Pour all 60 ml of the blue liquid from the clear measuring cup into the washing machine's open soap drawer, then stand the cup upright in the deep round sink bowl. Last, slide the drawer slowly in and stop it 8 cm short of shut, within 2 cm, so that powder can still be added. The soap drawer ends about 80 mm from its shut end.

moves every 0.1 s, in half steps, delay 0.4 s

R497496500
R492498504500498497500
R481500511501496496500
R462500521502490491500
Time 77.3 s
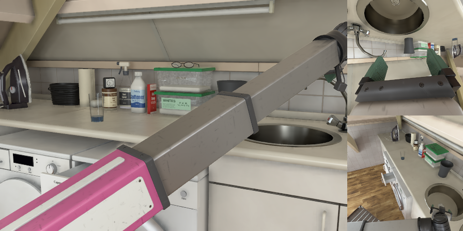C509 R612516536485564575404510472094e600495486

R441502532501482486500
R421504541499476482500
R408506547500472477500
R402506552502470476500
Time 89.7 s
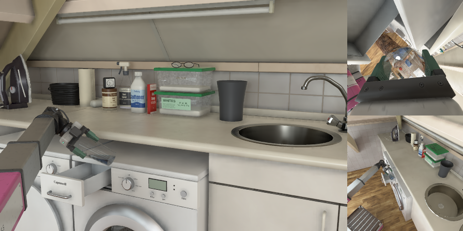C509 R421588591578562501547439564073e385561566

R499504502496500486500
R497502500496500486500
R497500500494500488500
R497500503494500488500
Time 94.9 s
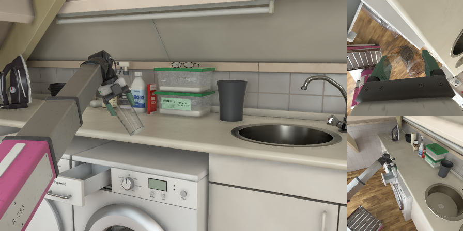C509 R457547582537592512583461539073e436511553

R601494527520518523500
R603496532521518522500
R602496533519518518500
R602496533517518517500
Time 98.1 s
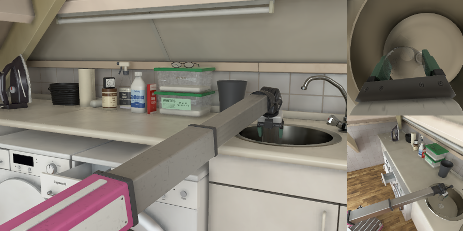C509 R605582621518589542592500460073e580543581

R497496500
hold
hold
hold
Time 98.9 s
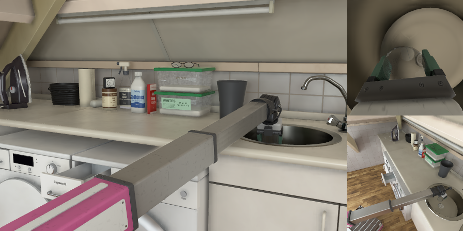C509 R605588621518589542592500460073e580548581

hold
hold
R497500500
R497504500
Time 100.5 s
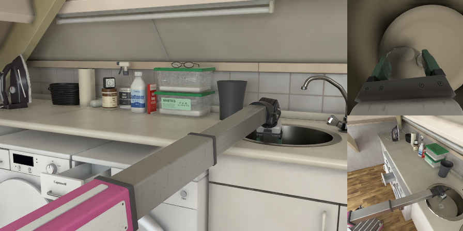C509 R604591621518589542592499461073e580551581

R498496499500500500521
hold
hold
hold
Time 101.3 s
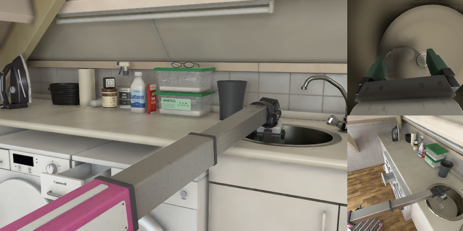C509 R604591621518589542592500460094e580551581

R495438493
R492416488
R480402484
R465404480
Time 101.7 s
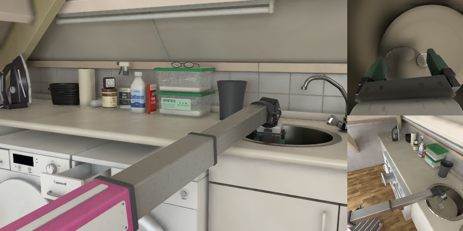C509 R604590621518589542592500460094e580550581

R437424473
R411454467
R398480464
R396496463500502500500
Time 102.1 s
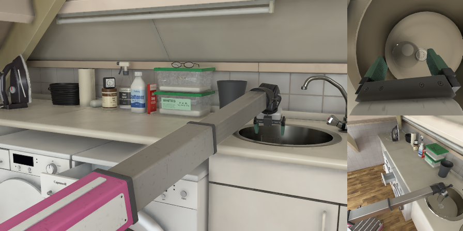C509 R602574619518589542592500461094e578536579

R394502463
R392502465
R394502463
R392502465499500502500
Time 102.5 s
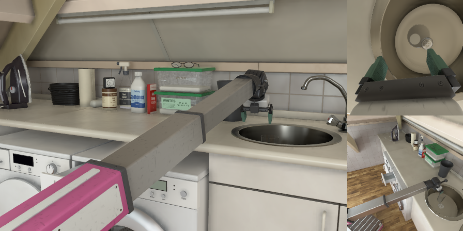C509 R585563612518589542592500460094e562526572

R394502463499502502500
R392502465
R395502464497502500500
R394502466
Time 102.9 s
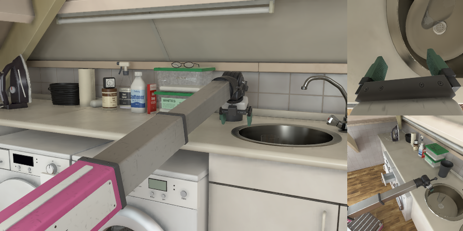C509 R562564604519589542591500460094e540527563

R395502464
R394504463499502502500
R394504463
R392502465
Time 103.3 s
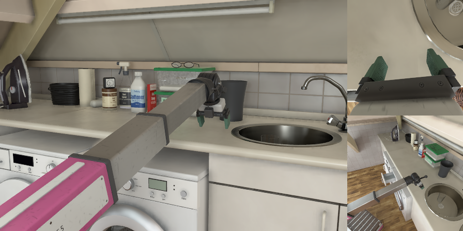C509 R539565596519590540591500458094e518528555

R395502464500502500500
R395502464499502502500
R395502464499502502500
R395504464
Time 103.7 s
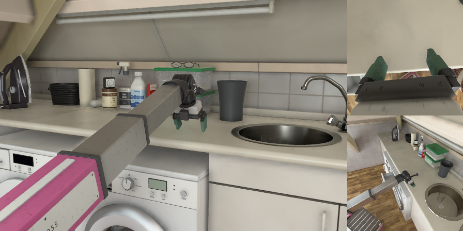C509 R516567588519590539590500457094e497530546

R395506464499502502500
R395506464
R394506466
R394508466497500500500
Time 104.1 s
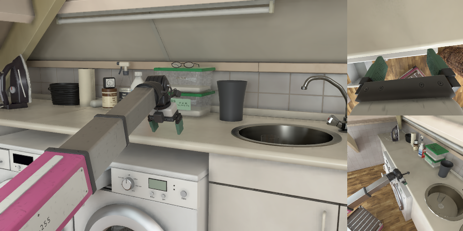C509 R494567579519590539590500456094e476531538

R394512469
R396516470499502502500
R396520470
R396524473
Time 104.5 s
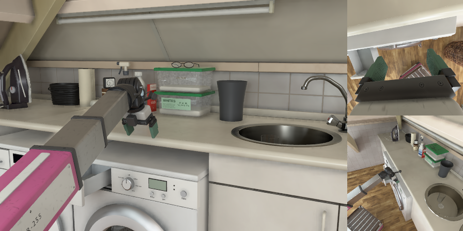C509 R470569572519591538589500455094e455532530

R396528476
R399534478
R401544482
R405550488
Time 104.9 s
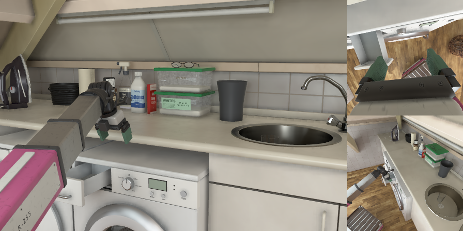C509 R447573565519591537589500454094e434536523

R411560493
R419572499
R424578505
R430582510
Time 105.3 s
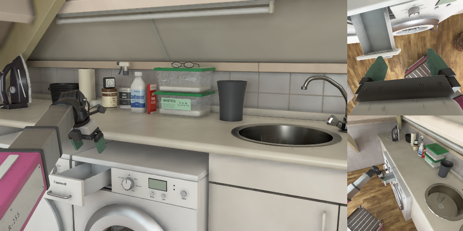C509 R425581560519591537589500454094e415543517

R434584511
R437582514
R448568523
R462550528
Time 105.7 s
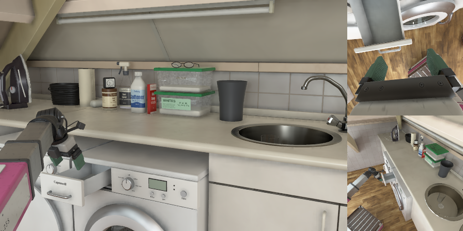C509 R407596559519591537589500454094e399557516

R478528524
R490512515
hold
R500500503
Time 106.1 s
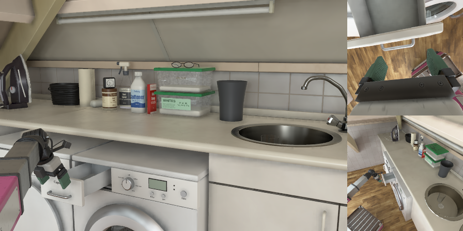C509 R393614562519591537589500454094e387572519

hold
hold
hold
hold
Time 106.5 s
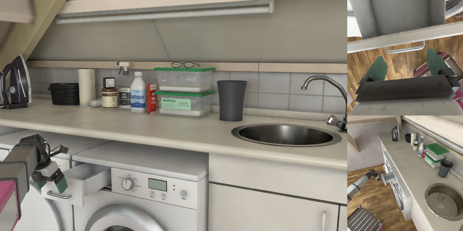C509 R390618566519591537589500454094e385576523

hold
R503500500
hold
hold
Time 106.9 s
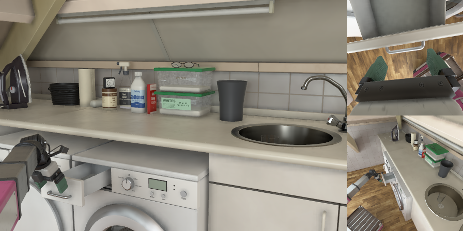C509 R390618566519591537589500454094e385576523

hold
R502498504
R505498509
R507500513
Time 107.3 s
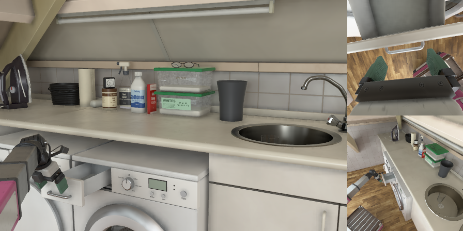C509 R391618566519591537589500454094e385576523

R507500516501500498500
R509498518
R509498518
R510500516
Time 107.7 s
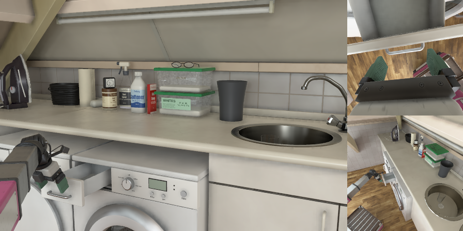C509 R391618567519591537589500454094e385576524

R511500519503500500500
R511500519
R511498519
R509498518
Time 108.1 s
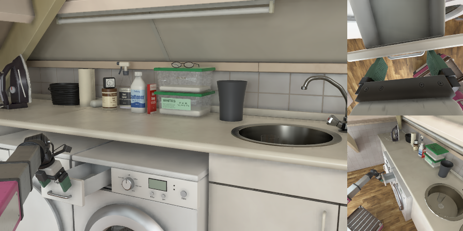C509 R393618570520591537589500454094e386576527

R509500518501500498500
R509500518
R509498518
R509498518
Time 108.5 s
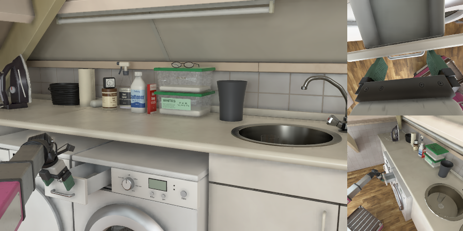C509 R395618574520590538589500454094e388576531

R511498519503500500500
R511498519
R509500518
R509500518501498498500
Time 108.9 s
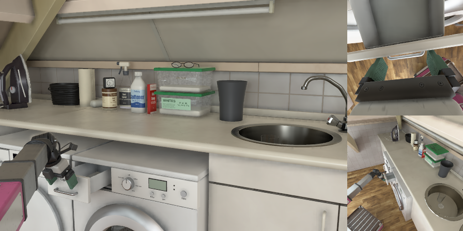C509 R397618578520590538589500454094e389576534

R509500518
R511498519501500498500
R511498519
R509498518
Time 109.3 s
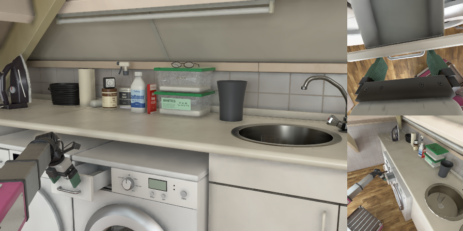C509 R399618582521590539588500453094e391577537

R509498518
R509498518503500500500
R507498516
R507500513
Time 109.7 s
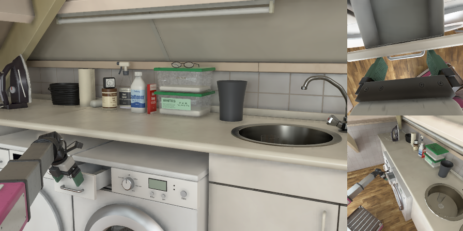C509 R401619586521589540589500454094e392577541

R506500512
R504498508
R503498505
hold
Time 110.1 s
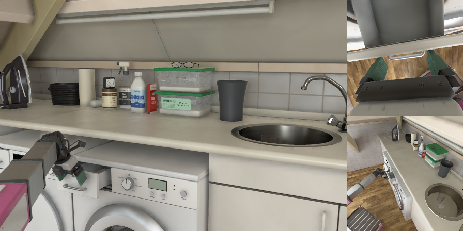C509 R403619589522589541588500453094e394577544

hold
hold
R495494491
R488488477
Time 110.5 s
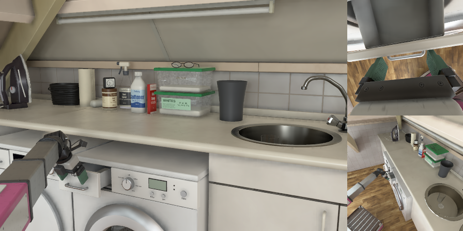C509 R404619591522589541588500453094e395577546

R479476460
R471462446
R473452450
R480450461
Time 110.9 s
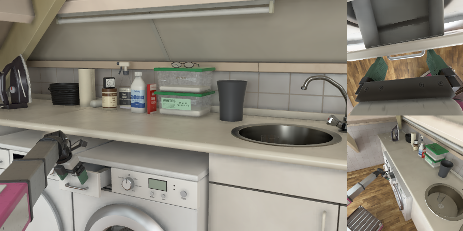C509 R403618590522588541589500454094e394576543

R488460477
R493474487
R497486495
hold
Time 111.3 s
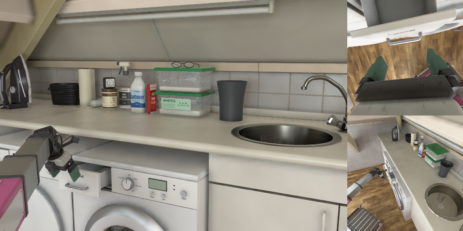C509 R398611580522588541589500454094e390570535

hold
hold
hold
hold
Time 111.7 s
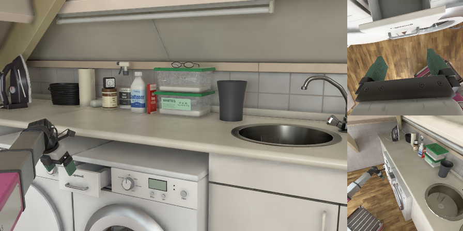C509 R396605577522588541589500454094e388565531

hold
hold
hold
hold
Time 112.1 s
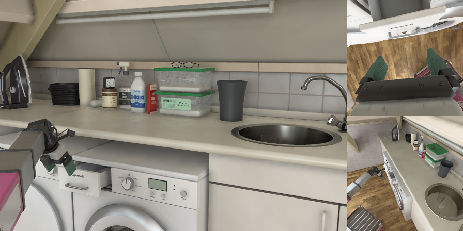C509 R396605577522588541589500454094e388565531

hold
hold
hold
hold
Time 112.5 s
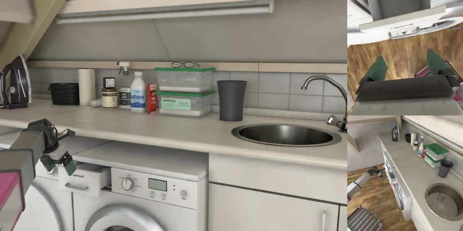C509 R396605577522588541589500454094e388565531

done
